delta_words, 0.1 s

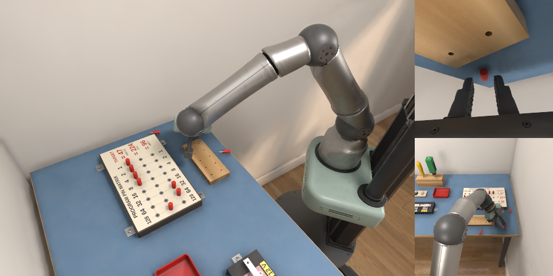R -23 652 726, 1 71 71, -100 0 2, 26. Base. Camera 1499, 2 70 72, 100 -3 0

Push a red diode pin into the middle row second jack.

R down 9 tipaway 0 B500500500
